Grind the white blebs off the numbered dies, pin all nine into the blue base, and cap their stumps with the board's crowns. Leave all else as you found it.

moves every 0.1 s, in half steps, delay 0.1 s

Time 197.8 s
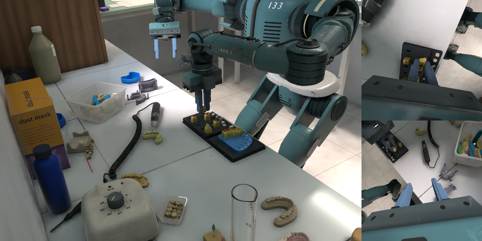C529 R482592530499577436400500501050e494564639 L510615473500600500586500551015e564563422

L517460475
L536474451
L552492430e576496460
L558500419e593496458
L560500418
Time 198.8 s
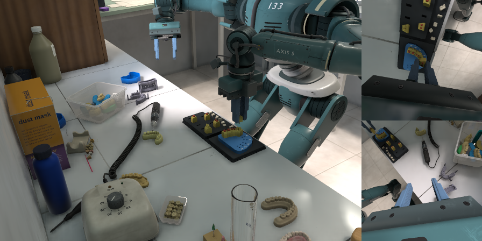C529 R482592530499577436400500501050e494564639 L535609441500600500586500551015e600560409

L510526485500500500500
L500518497
hold
L500502500
hold
hold
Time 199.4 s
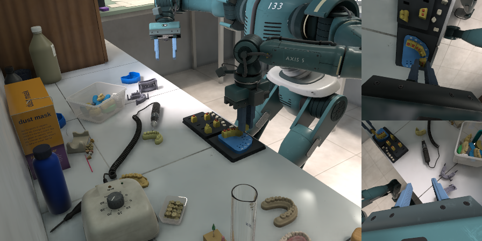C529 R482592530499577436400500501050e494564639 L537613438500600500586500551015e606562409

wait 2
L500502500
L500504500
L501508501
L501510501
L499510501
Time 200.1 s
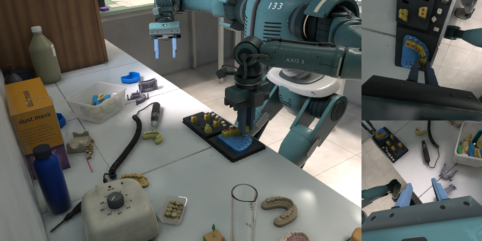C529 R482592530499577436400500501050e494564639 L537615438500600500586500551015e606562409

L499508501
L499508501
L500508503
L500508500
L500510500
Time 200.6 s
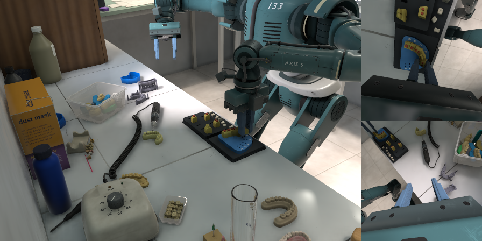C529 R482592530499577436400500501050e494564639 L537617438500600500586500551015e605563409

L500510500
L500510500
L500508500
L500506500
L500504500
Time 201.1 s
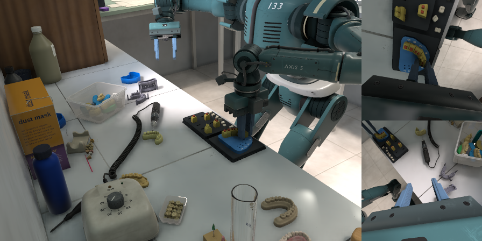C529 R482592530499577436400500501050e494564639 L537619438500600500586500551015e606564409

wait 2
L500502500500500500510
L500502500500500500506
L500500500
hold
L500488500
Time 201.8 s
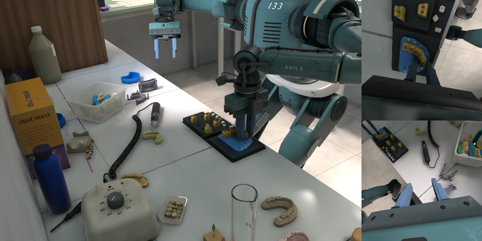C529 R482592530499577436400500501050e494564639 L537620438500600500586500551021e605564409

L500470500e497482500
L490458504
L473458512
L450472523500500500503
L424486534
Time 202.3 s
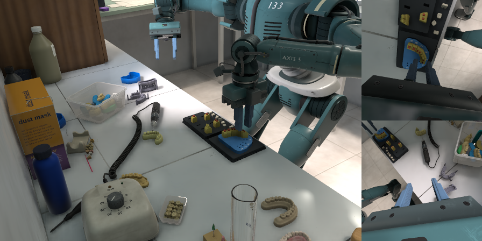C529 R482592530499577436400500501050e494564639 L534612439500600500586500551021e602561409

L414498541500500500504
L417502541
L437510530
L464522515
L486524505
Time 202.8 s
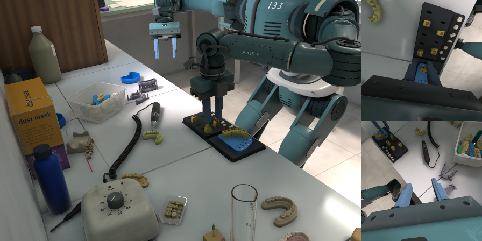C529 R482592531499577436400500501050e494564639 L515611448500600500586500551026e580561414

hold
hold
hold
hold
hold
L500510500
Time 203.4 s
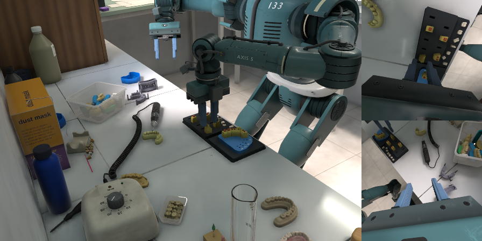C529 R482592530499577436400500501050e494564639 L513614449500600500586500551026e579562414

L500520500
L499524499
L499520499500502500497e500502500
L500518500
L500516500500500500500
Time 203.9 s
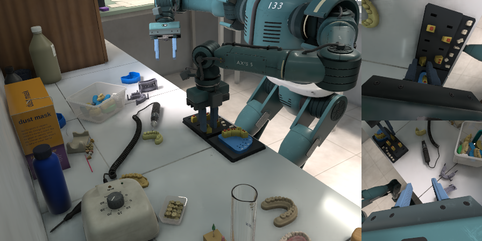C529 R482592530499577436400500501050e494564639 L513619449500600500586500550023e579564414

hold
L500504500
hold
L500500500500500500477
hold
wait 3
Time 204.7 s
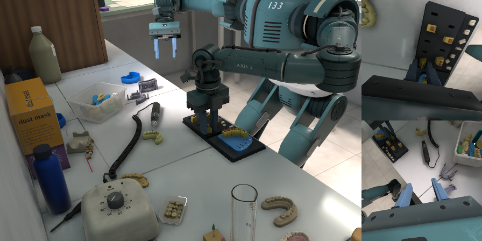C529 R482592530499577436400500501050e494564639 L513621449500600500586500551022e579565414

hold
hold
hold
L500488500
L500476500
L500462500
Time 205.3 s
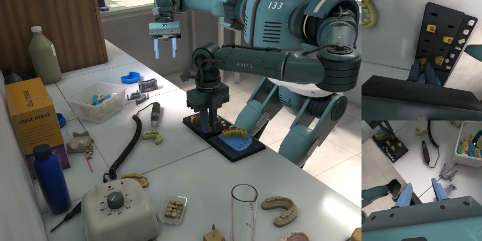C529 R482592530499577436400500501050e494564639 L513619449500600500586500551015e579564414

L504456499500502500500
L523456486500518500500
L544466471500536500500
L569480456500552500500
L583494448500562500500
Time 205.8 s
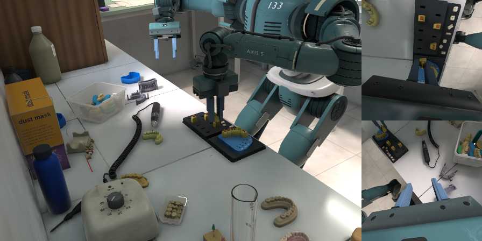C529 R482592530499577436400500501050e494564639 L519609445499600500594501535015e584560412

L583502448500564500500
L572508453499558499500e585498493
L544520471499536499500
L519528488501516499500
L504522499
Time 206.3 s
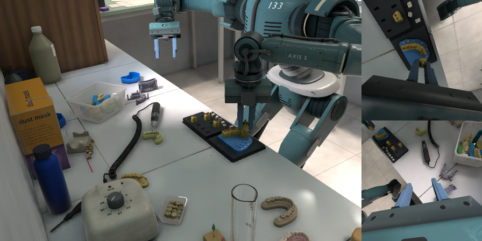C529 R482592530499577436400500501050e494564639 L537612434500600500599500490015e606561409

hold
hold
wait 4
L500502500
L499506499499500499500
L499508499
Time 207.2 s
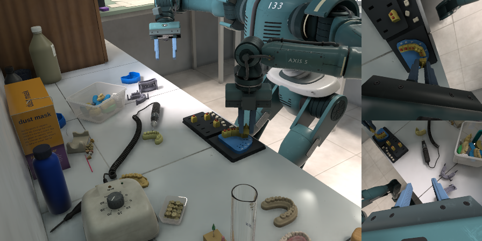C529 R482592530499577436400500501050e494564639 L537614434500600501599500489015e607562409

L500508500
L500508503
L500510503
L500508503
L500508500
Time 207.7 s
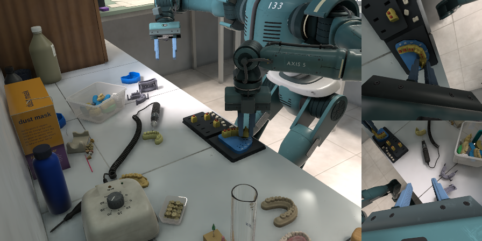C529 R482592530499577436400500501050e494564639 L537616434501600500599499489015e606563409

L500508500
L500510500
L500510500
L500510500
L500508500
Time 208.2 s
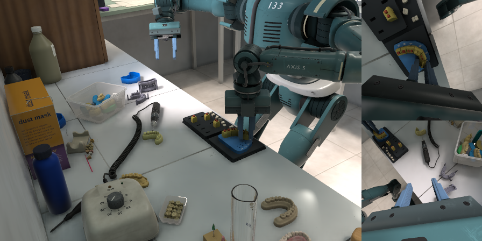C529 R482592530499577436400500501050e494564639 L537618434501600500599499489015e606563409

L500506500
L500504500
hold
hold
L500502500500500500510
L500500500500500500506
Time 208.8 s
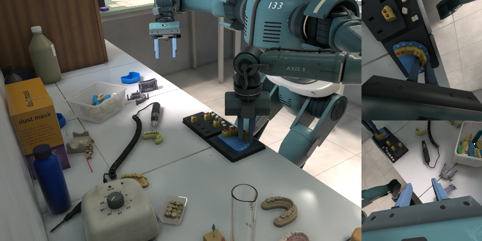C529 R482592530499577436400500501050e494564639 L537619434501600500599499489015e606564409

hold
hold
L500488500
L500468500
L493456510499492501500
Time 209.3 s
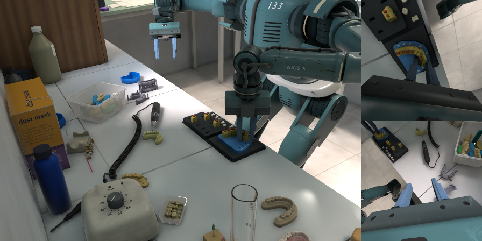C529 R482592530499577436400500501050e494564639 L537618434501600500599499489021e606564409

L480460528500478500500
L462472550500460500503
L449488568500444500500e419492508
L445498578500436500505e413490517
L445502575500436500500
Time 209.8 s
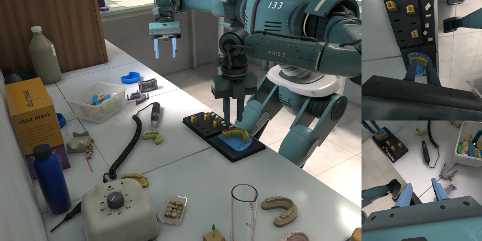C529 R482592530499577436400500501050e494564639 L528610446500600500598500521026e595561410

L455510560500450500500
L474522536501470501500
L491524514501488501500
L499512501500496500500
L499502501
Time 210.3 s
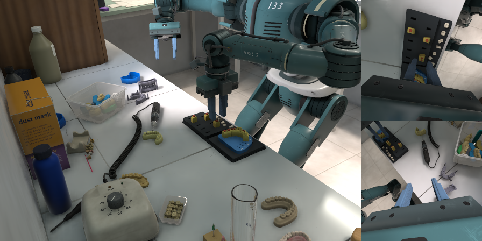C529 R482592530499577436400500501050e494564639 L520614457500600500586500550026e581562413

hold
L500500500
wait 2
L500510500
L500520500500500500497
L500522500
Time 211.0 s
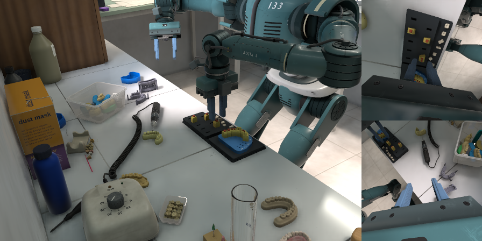C529 R482592530499577436400500501050e494564639 L520615457500600500586500551026e580562414

L499520499
L500518500
L500518500
hold
L500504500
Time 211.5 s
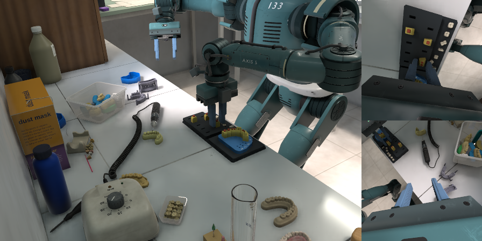C529 R482592530499577436400500501050e494564639 L520620457500600500586500551023e580565414

hold
L500500500501500501477
hold
L501500499500500500500
hold
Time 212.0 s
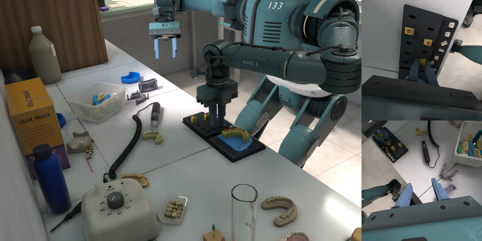C529 R482592530499577436400500501050e494564639 L520621457499600500586500551015e581565414

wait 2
L500488500
L500476500
L500462500
L501456499500504500500
L506456486500518500500
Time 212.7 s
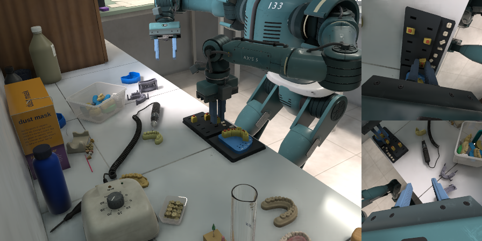C529 R482592530499577436400500501050e494564639 L520616457500600500586500551015e581563413

L515466472500534500500
L523480458500550500500e543486487
L528494451500562500500
L529500447500568500500
L529500444499570499500
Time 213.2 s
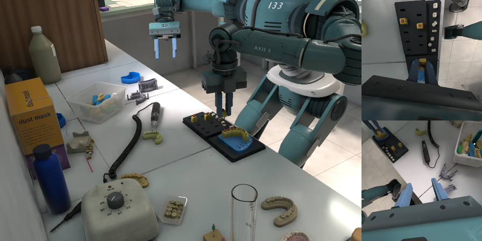C529 R482592530499577436400500501050e494564639 L524609449500600500598500518015e589560411

L529500444499570499500
L529502447500570500500
L528504451500564500500
L525508457500556500500
L515518472500536500500
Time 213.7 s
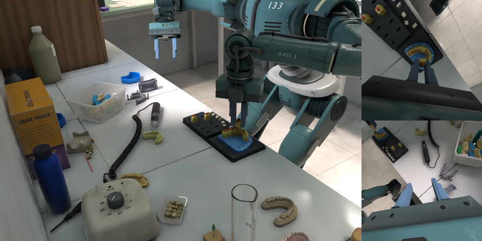C529 R482592530499577436400500501050e494564639 L532609435500600500590500457015e602561409

L506526489499516501500
L501520496499506501500
L500508500500502500500
hold
hold
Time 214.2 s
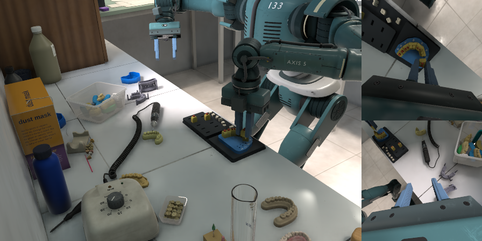C529 R482592530499577436400500501050e494564639 L534613431500600500581500442015e606563409

L500500500
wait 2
L500502500500502500500
L500506500500504500500
L500508500
L500510500
L501510501
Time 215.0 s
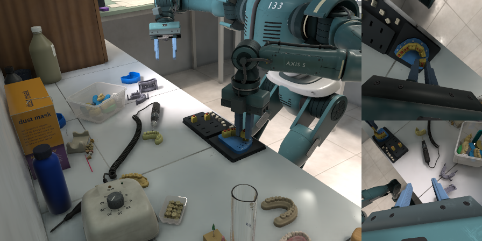C529 R482592530499577436400500501050e494564639 L534614431500600500581500441015e606563409

L501508501
L501508501e504494499
L501508501
L500508500
L500508500
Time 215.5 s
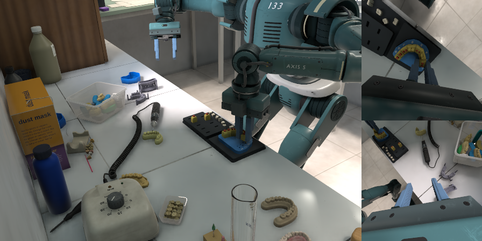C529 R482592530499577436400500501050e494564639 L535617431500600500581500441015e606563409

L500510500
L500510500
L500508500
L500506500
L500504500
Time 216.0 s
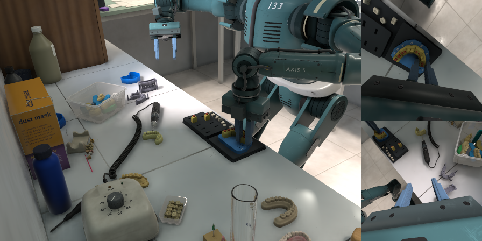C529 R482592530499577436400500501050e494564639 L535619431500600500581500441015e606564409

hold
hold
L500502500500500500510
L500496500500500500506
L500478500
L497460503500498500500
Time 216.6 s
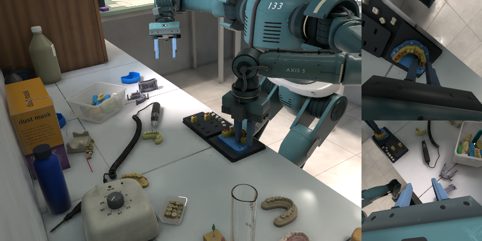C529 R482592530499577436400500501050e494564639 L535619431500600500581500441021e606564409

L490456518500484500500
L480464536500468500500
L469480555500450500500
L461492569500438500503
L458500574501432499500
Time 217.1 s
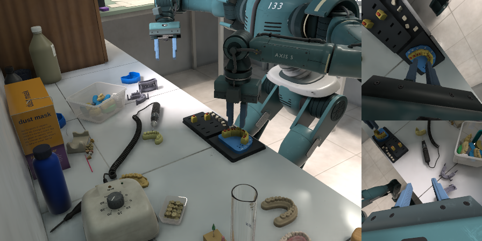C529 R482592530499577436400500501050e494564639 L530610440500600500594500465021e599561409

L458500574501430499500e426496516
L459500573500430500500e430490520
L458500574500432500500
L460502571500434500500
L463504563500440500500
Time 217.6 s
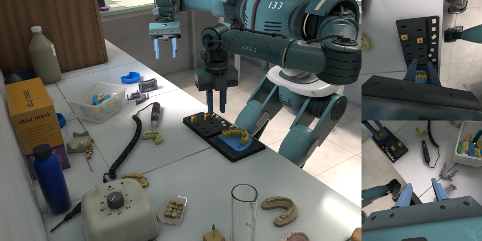C529 R482592530499577436400500501050e494564639 L518610459500600500596500527024e579560414

L477516542500460500500
L488526522500478500500
L496520507
L499506501
L500500500501500501500
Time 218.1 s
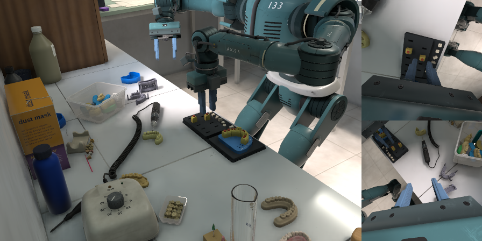C529 R482592530499577436400500501050e494564639 L513614467500600500586500551024e569562419

hold
hold
L500508500
L501518501
L501522501
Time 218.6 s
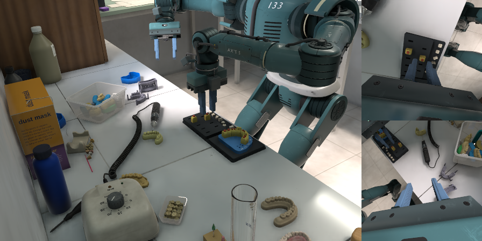C529 R482592530499577436400500501050e494564639 L513615467500600500586500551024e570563418

L500520500
L500520500
L500518500
L500510500
hold
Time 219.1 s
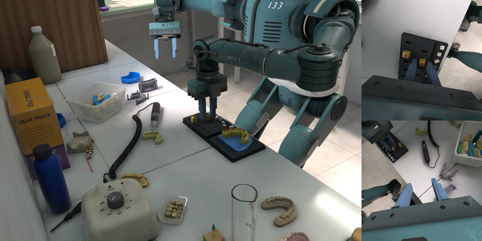C529 R482592530499577436400500501050e494564639 L514621467500600500586500551024e570565418

L500500500
L500500500500500500476
hold
hold
hold
hold
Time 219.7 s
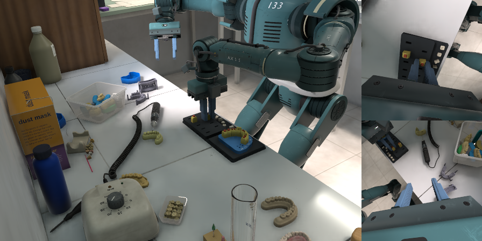C529 R482592530499577436400500501050e494564639 L514621467500600500586500551015e570565418

hold
L500488500
L500476500
L500464500
L501460496500502500500
Re500502500 L507458485500516500500e513474493
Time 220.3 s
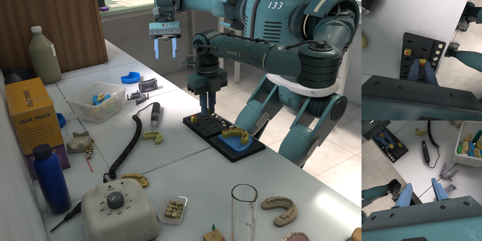C529 R482592530499577436400500501050e494564639 L514615467500600500586500551015e570564418

L515464469500532500500
L522478451500548500500
L528492437500560500500
L531500431500566500500
L531502431499568499500
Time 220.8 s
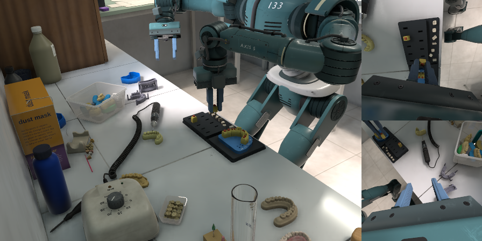C529 R482592530499577436400500501050e494564639 L519609456500600501599500514015e579560414

L531502431499570499500
L528500431499570501500
L530500433499570501500e560498487
L530500433500568500500e555496488
L528502437500562500500e548500492
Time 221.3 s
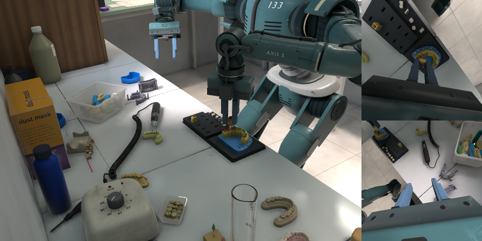C529 R482592530499577436400500501050e494564639 L527609438500600500588500453015e595561410

L525508445500554500500e541504494
L515518466500536500500e526504498
L506526486500516500500
L501520496
L500508500
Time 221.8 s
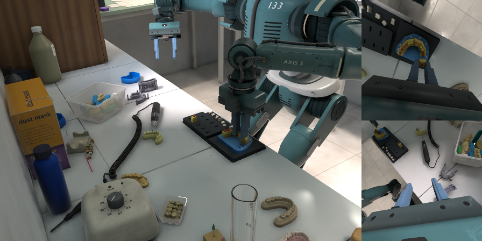C529 R482592530499577436400500501050e494564639 L532613428500600501568500426015e604562409

hold
hold
L500500500
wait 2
L500502500
L500506500499502499500
L501508501
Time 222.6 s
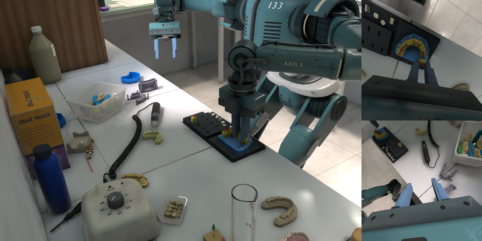C529 R482592530499577436400500501050e494564639 L532614428500600500568500426015e604562409

L500508503
L501510501
L501510501
L501508501
L500508500
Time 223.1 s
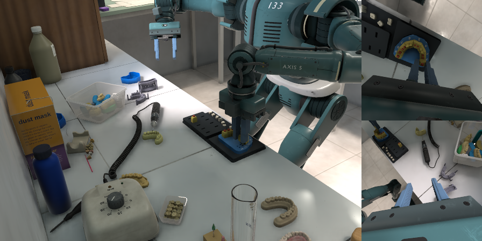C529 R482592530499577436400500501050e494564639 L532616429501600500567499426015e604563409

L500508500
L500510500
L501510501
L500510500
L500508500
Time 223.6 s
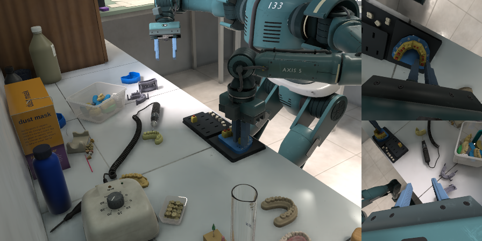C529 R482592530499577436400500501050e494564639 L532619429501600500567499426015e604564409

L500506500
L500504500
hold
hold
L500502500501500499510
L500502500500500500506
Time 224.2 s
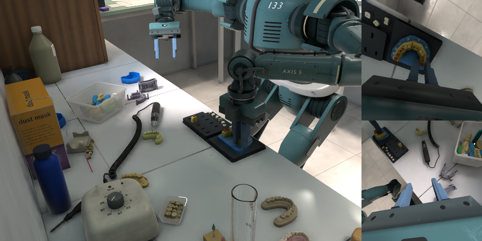C529 R482592530499577436400500501050e494564639 L532619429501600500567500426015e604564409

L500500500500500500500
hold
hold
hold
L500490500
